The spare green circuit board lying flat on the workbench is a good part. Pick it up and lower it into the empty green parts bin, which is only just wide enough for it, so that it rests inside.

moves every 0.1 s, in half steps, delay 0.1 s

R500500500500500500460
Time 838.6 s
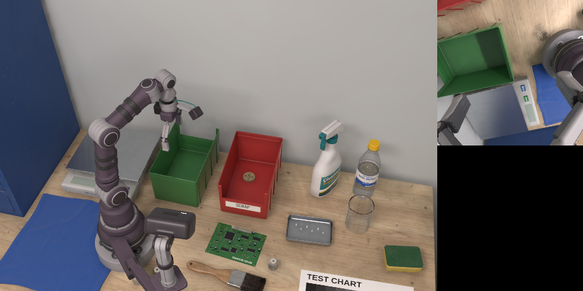C545 R457741500500600500473500404092e422707470

R506506500500500500460
R514514499500500500460
R530530497499502499460
R551548495498502496460
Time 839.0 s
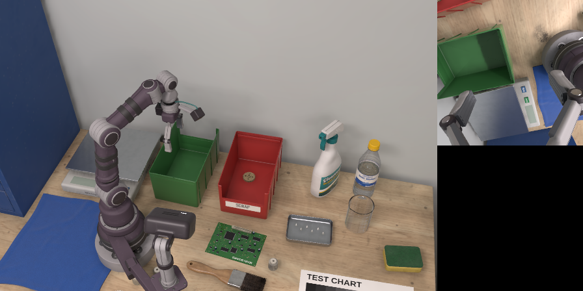C545 R458742499500600500473500404077e423707470

R565568491498504496460
R572580486498504496461
R575588479498504493500
R576594469495504490500
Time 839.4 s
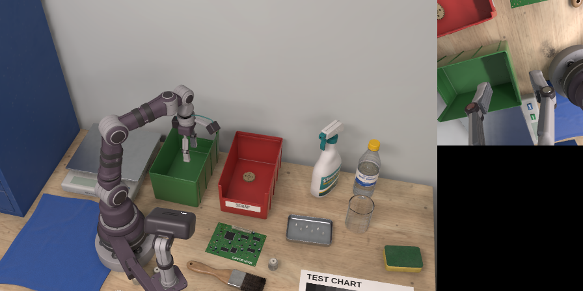C545 R469754498502600499471499404040e427708473

R577600459494504486500
R574602445492506482500
R572598433493506478500
R568588419491506471500
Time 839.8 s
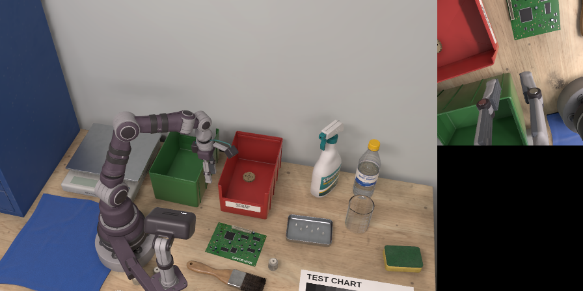C545 R482771490509600495468498405025e433711479

R566584417490506467500
R563590430488504465500
R557598455491502471500
R547604486493502481500
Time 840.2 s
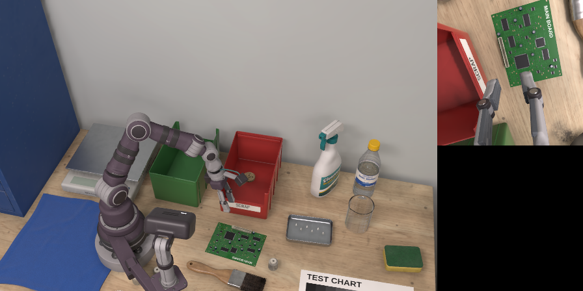C545 R493787478526596490465499406025e440715482

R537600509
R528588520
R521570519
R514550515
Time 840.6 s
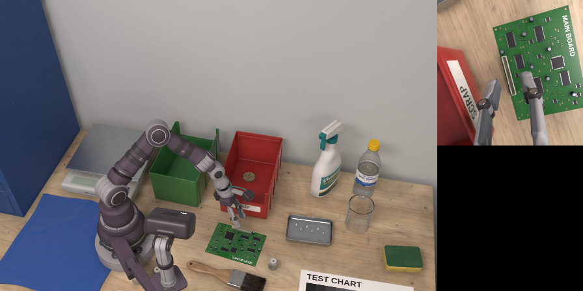C545 R500804478532594487464499407025e450725488

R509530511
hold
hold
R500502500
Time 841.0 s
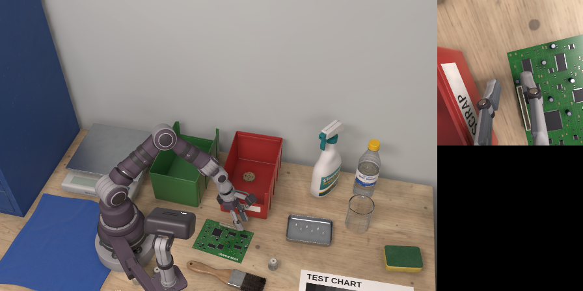C545 R501809480532594487464500407025e453731489

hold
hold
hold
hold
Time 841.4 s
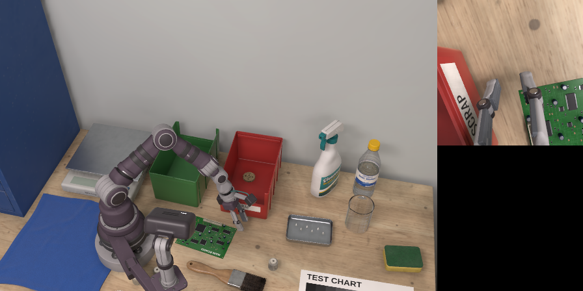C545 R501809480532594487464500407025e453731489

R492498500501500501500
R480496501502500504500
R459494501503502508500
R442494504505502510500
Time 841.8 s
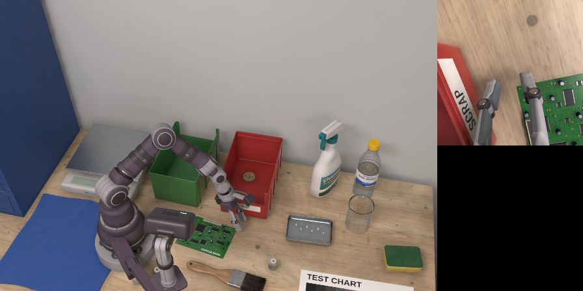C545 R499809480531594488464500407025e452730489

R434498513503504511500
R437504522503504511500
R452506521503502511500
R467506516
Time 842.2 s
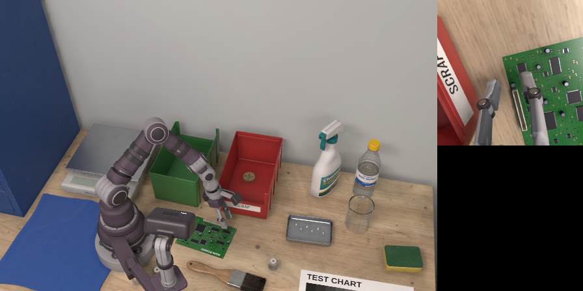C545 R489808482525596490462500407025e448726490

hold
R493502505
hold
hold
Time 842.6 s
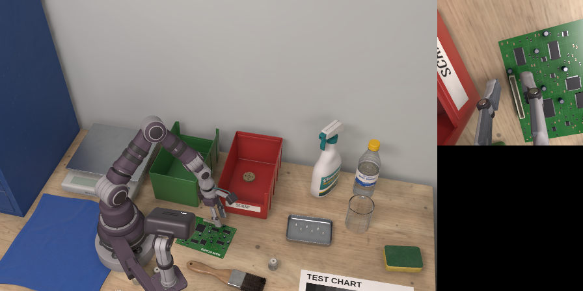C545 R486809484523597491462500407025e447725490

hold
R496502502502502504500
R488504505503502508500
R479506508506502514500
R472510510507500517500
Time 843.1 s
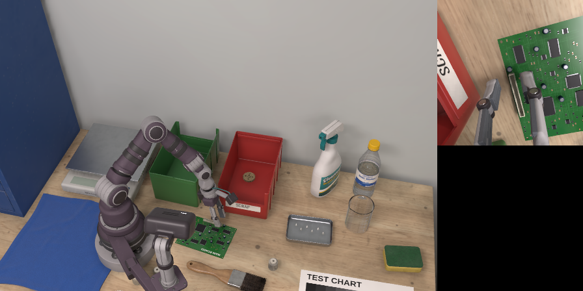C545 R485809484521597491462500408025e447725490

R475514510506500514500
R479518508505500510500
R488516505503500506500
R493512502
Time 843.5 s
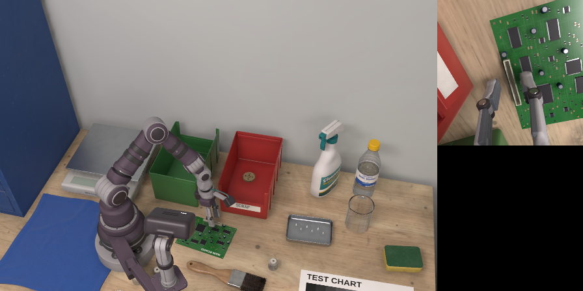C545 R481811486513599495461500408025e448725490

R497508500
hold
hold
hold
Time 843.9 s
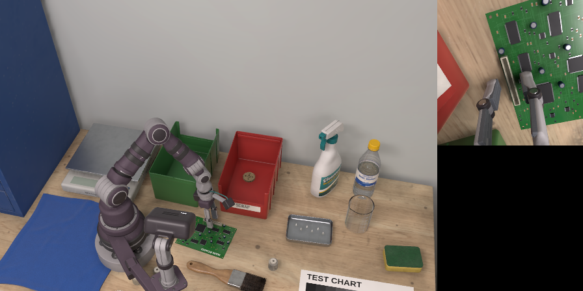C545 R480813486511599496461500408025e449726490

R500500500500500500475
hold
hold
hold
hold
